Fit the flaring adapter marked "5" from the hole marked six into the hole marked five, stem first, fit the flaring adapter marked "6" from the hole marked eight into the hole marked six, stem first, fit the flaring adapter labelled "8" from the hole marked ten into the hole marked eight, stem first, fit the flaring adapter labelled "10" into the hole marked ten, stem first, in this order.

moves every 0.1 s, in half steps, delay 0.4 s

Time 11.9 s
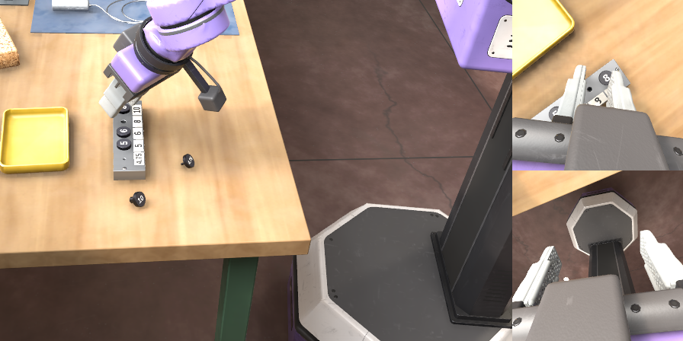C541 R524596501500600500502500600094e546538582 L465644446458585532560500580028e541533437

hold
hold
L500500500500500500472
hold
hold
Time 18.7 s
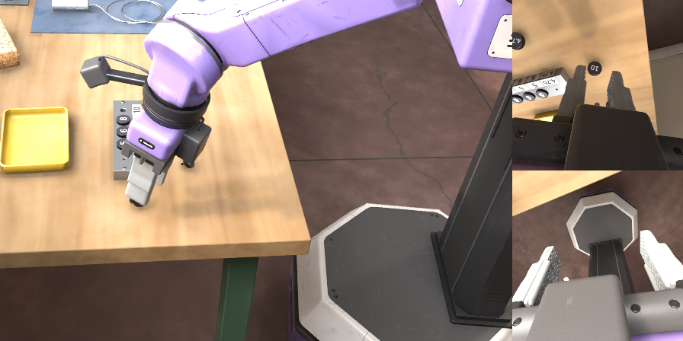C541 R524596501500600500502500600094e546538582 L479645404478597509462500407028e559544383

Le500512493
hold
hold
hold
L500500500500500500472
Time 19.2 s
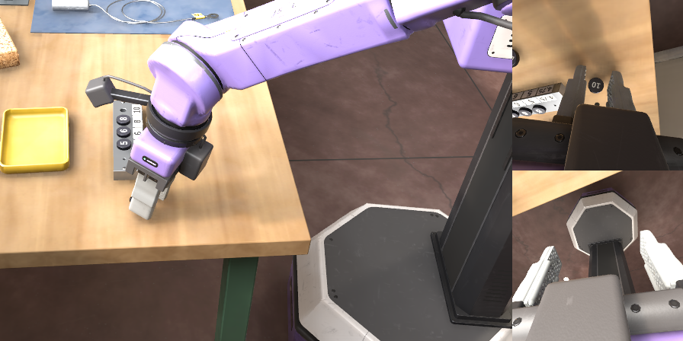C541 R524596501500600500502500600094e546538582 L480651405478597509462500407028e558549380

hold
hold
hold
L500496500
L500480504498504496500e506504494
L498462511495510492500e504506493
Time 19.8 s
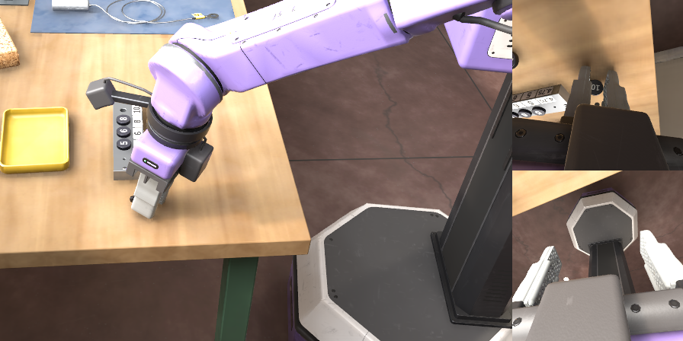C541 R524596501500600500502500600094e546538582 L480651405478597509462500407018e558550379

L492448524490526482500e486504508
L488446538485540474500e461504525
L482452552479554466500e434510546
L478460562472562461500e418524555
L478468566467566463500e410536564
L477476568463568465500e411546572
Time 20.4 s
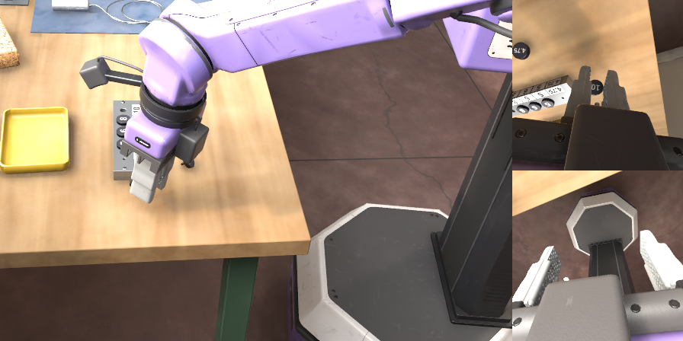C541 R524596501500600500502500600094e546538582 L479645407484599507454499411018e558551378

L477482568458568469500e415550579
L476488570455568474500e420552587
L476494570452568479500e430550590
L476498572450568483500e441550591
L476504572448566489500e449554589
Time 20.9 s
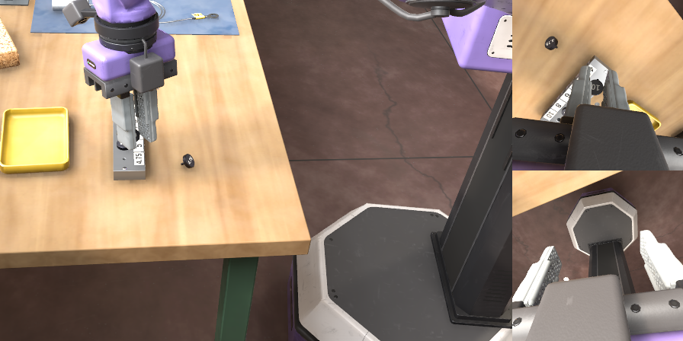C541 R524596501500600500502500600094e546538582 L474637420510598486419500441018e542556390

L476508572449566494500e458558582
L479516567453562499500e468558570
L482522559460554501500e477554559
L487528544470540503500e486546541
L492528528482524503500e493538522
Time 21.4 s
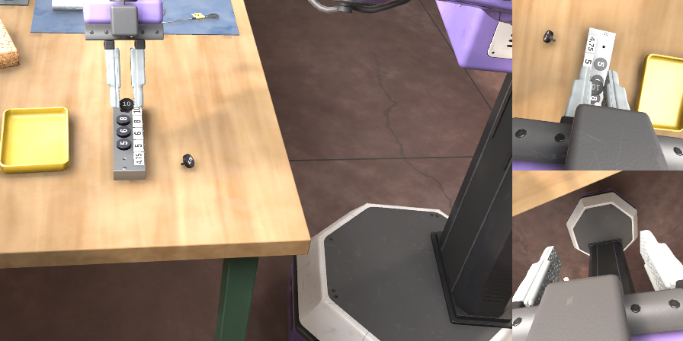C541 R524596501500600500502500600094e546538582 L469636435507585447401500487018e527567409

L497520512491512504500e495524511
L500510504e499512502
Le499504502
hold
hold
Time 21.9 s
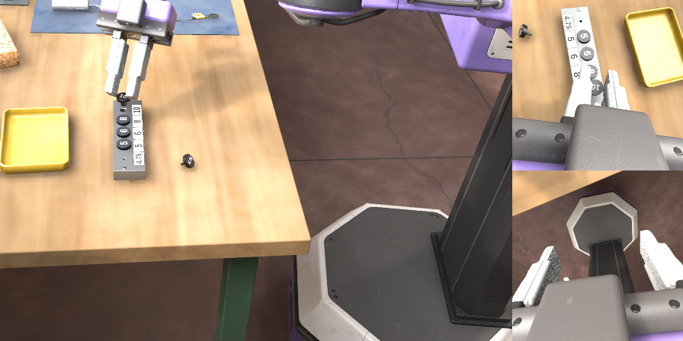C541 R523596501500600500502500600094e546538582 L466641445487569429402500519018e523578421

L500502500502500501500
L500506500505500503500
L500512500
L501516498
L501516498
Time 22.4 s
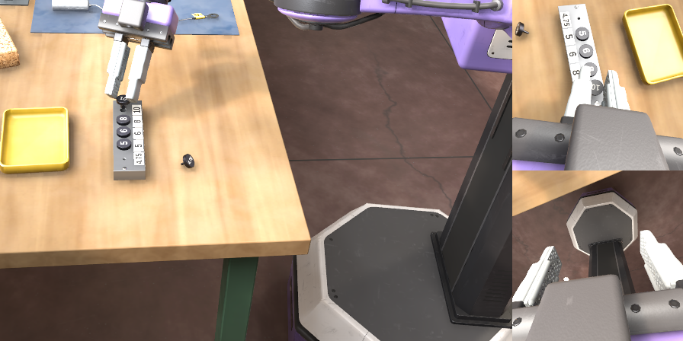C541 R524596501500600500502500600094e546538582 L466642446485569429402500520018e522579421

L501518498
L502518501
hold
hold
L501510503
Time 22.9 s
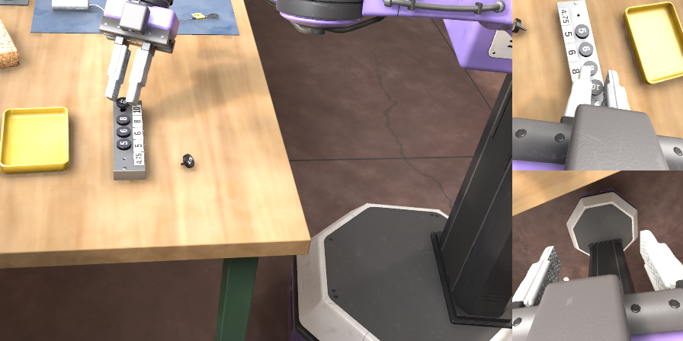C541 R524596501500600500502500600094e546538582 L466643445484569430402497520018e523580420

hold
L501508503
L501500503e500506496
L501492503
L501484503
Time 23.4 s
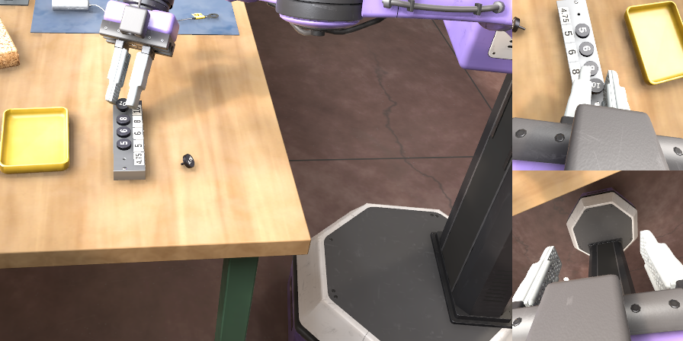C541 R524596501500600500502500600094e546538582 L466645445484569430402497520018e523580420

L501478503
L502482501
hold
hold
hold
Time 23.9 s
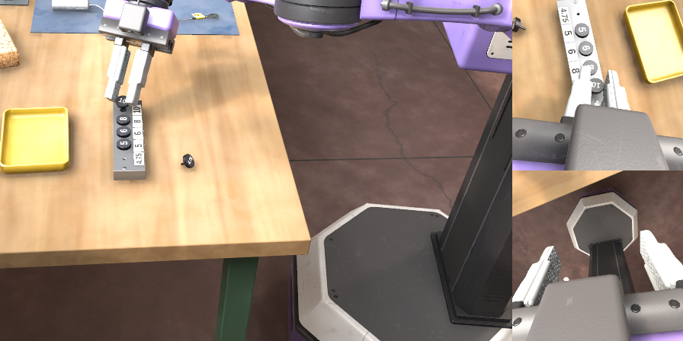C541 R523596501500600500502500600094e546538582 L466643446484570430402498520018e523580420

hold
L503480499503500499500
L507462500506500499500
L523448500517500496500
L538452503528500494500
L552472504539500491500e525486422
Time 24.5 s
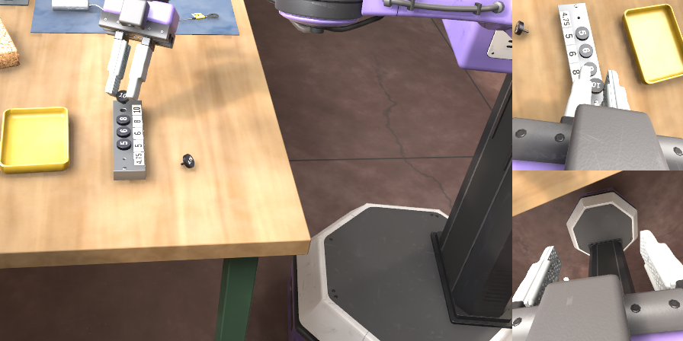C541 R524596501500600500502500600094e546538582 L466642446484570430402498520018e523579420

L556498504541500490500e528514416
L554530503541500490500e530554415
L550552503539500491500e529582426
L538562500529500492500e527592446
L526560500519500496500e521582466
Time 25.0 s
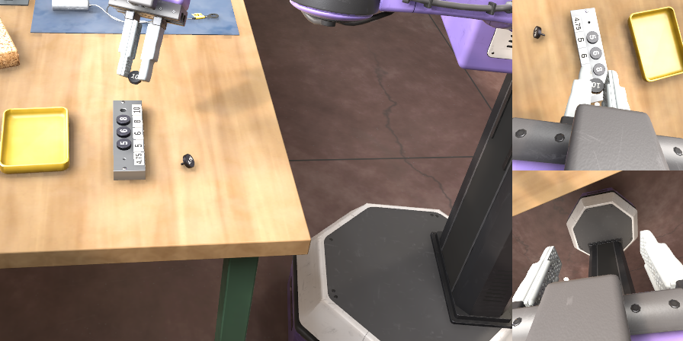C541 R524596501500600500502500600094e546538582 L471633446486579441402498520018e526573411

L514546500e514564485
L509538501e508546495
L502526501e506532499
L500516500e504524500
L500508500e502512501
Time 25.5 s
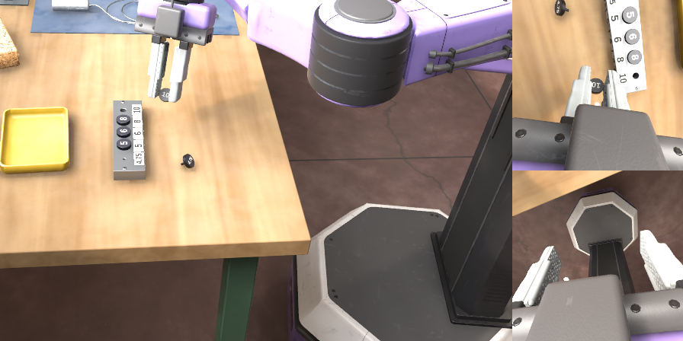C541 R523596501500600500502500600094e546538582 L481642447491592462402498520018e531587397

hold
hold
hold
L500500500501500498518
hold
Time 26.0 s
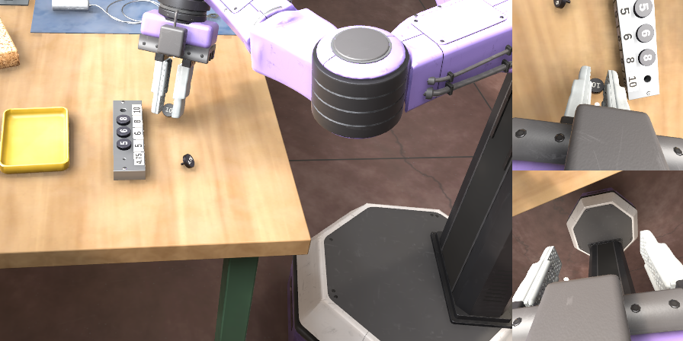C541 R523596501500600500502500600094e546538582 L482648447491593464402498520018e533595396

hold
hold
hold
hold
hold
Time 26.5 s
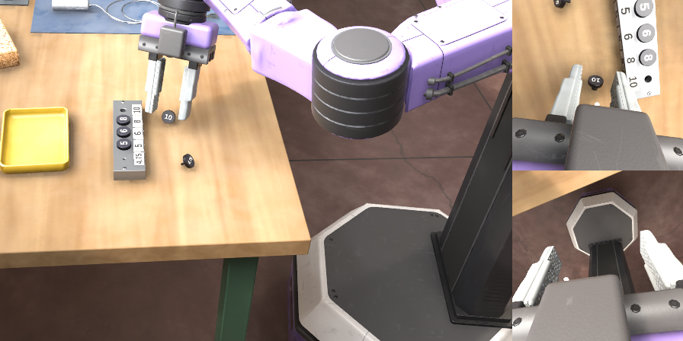C541 R524596501500600500502500600094e546538582 L482648447491593464402498520036e533595396

hold
L502478501
L502456501497502501500
L503438502489508503500
L506442501482512503500
L507472504483514501500
L504502500486510500500e494500510
L503516499
L500512500
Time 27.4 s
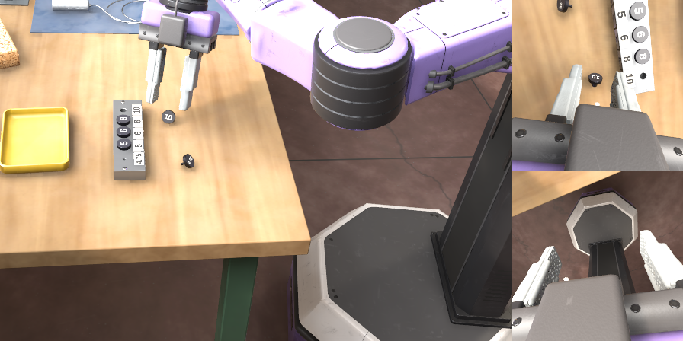C541 R523596501500600500502500600094e546538582 L482642447490592463402498522036e532591396

hold
hold
hold
L499502497514496497492
L498504496526492493500e520534475
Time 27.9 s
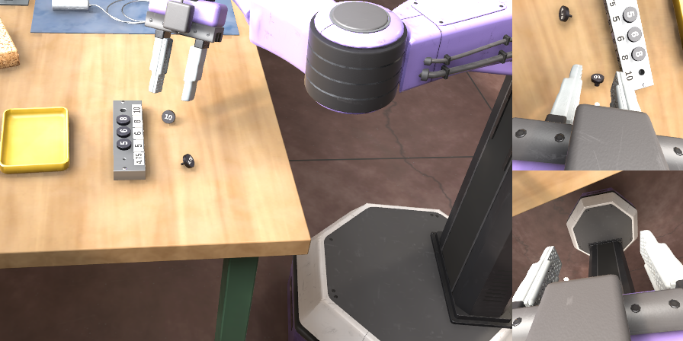C541 R523596501500600500502500600094e546538582 L483640447487588455404500528036e530589398

L498506496539490491500e530568471
L498508496542490489500e537598478
L497512493544488490500e541612488
L495514492543488491500e543616503
L497518493540488492500e543610515
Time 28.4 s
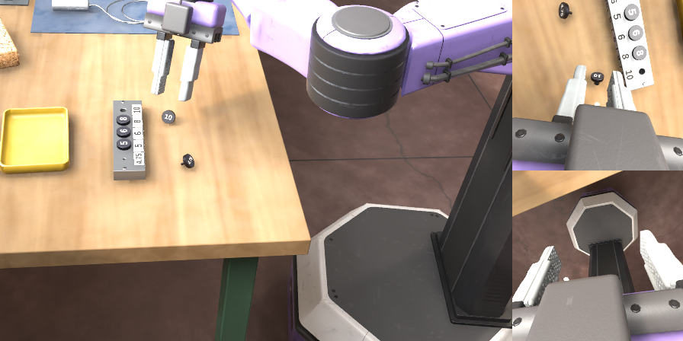C541 R524596501500600500502500600094e546538582 L483641447489591460404500526028e532590397

L499520494535490493500e541600525
L500516496522492495500e528568522
L499510497e515536514
Le504510505
hold
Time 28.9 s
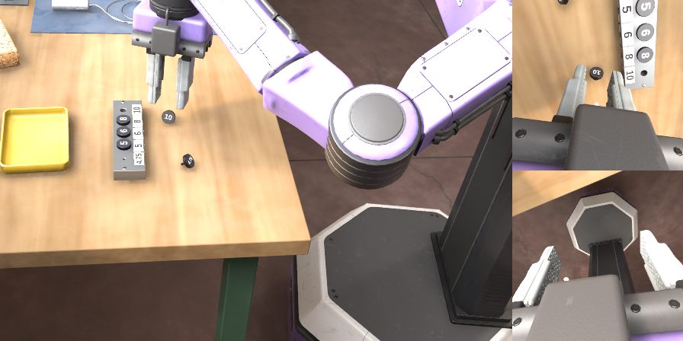C541 R523596501500600500502500600094e546538582 L482643446498600490402500518028e540612395

hold
L500512500
L500524500e512532519
L500530500e516542527
L502526501
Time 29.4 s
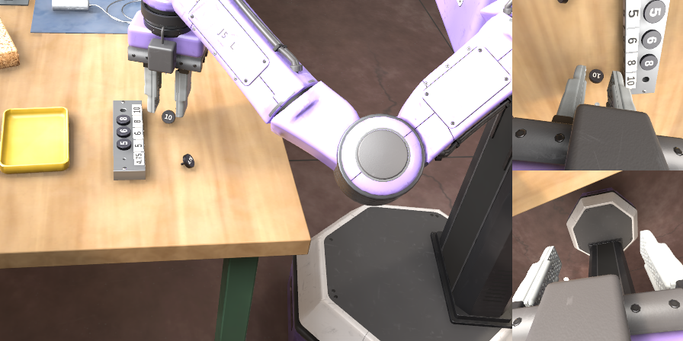C541 R524596501500600500502500600094e546538582 L482645446500600500401500515028e543621398

L502518501
L502514501
hold
hold
hold
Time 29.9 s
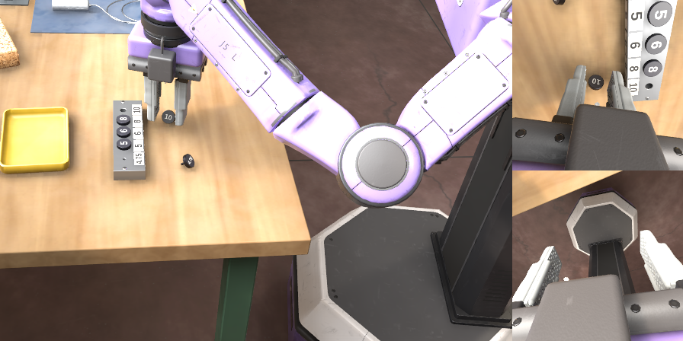C541 R523596501500600500502500600094e546538582 L482649446500600500401500515028e545626401

hold
hold
L500500500500498500500
hold
hold
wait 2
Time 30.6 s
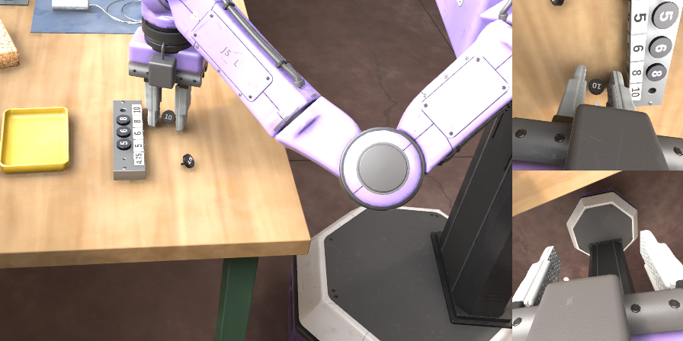C541 R524596501500600500502500600094e546538582 L482651446500600500401500515028e546628402

L500500500500500500472
hold
hold
hold
L500496500
L500482500501500503500
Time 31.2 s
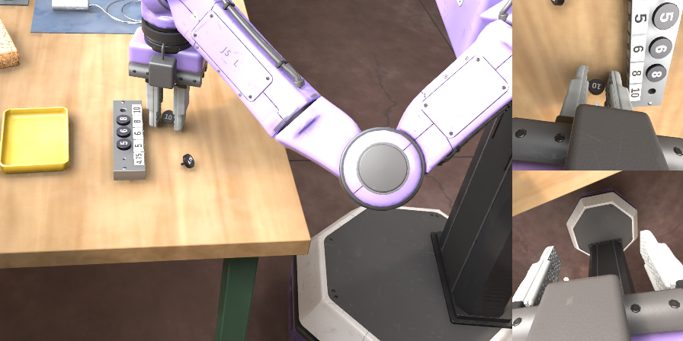C541 R524596501500600500502500600094e546538582 L482651446500600500401500514018e546628402

L500464500e485464474
L503454502e480448464
L508458505e482446465
L508488505
L506522506e509516508
L503540502e516542524
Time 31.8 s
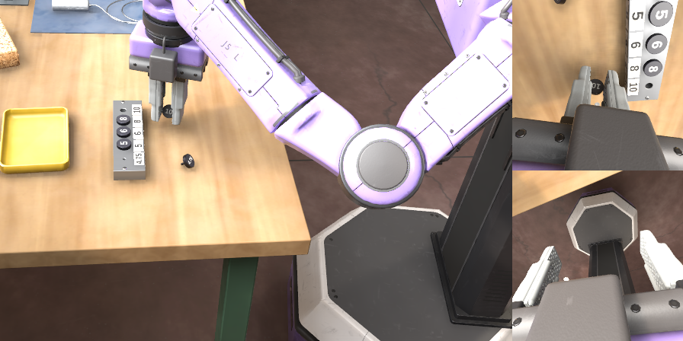C541 R523596501500600500502500600094e546538582 L482648446499600500401499514018e545626401

L500538500e517546529
L500526500e513536525
L500518500e510524518
Le505512510
hold
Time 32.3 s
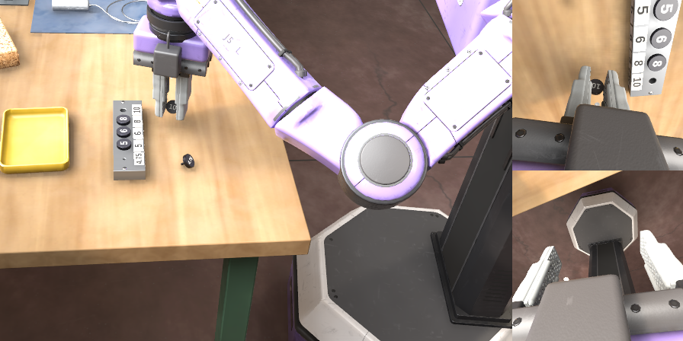C541 R524596501500600500502500600094e546538582 L483648447499600500401499514018e545623398

hold
hold
L500502500500500500518
hold
hold
hold
